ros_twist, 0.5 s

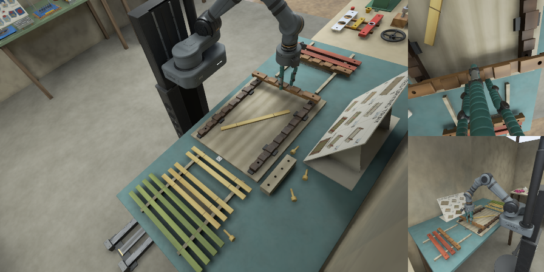R 443 247 54, -1 1 -100, -86 -51 0, 43. Base. Camera 898 -564 869, -53 33 -78, 70 69 -18

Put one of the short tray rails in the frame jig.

twist: {linear: {x: 0.000, y: -0.009, z: -0.006}, angular: {x: 0.00, y: 0.00, z: 0.00}}
gripper: {position: 0.034}
cmd_vel: {linear: {x: 0.000, y: 0.000}, angular: {z: 0.000}}
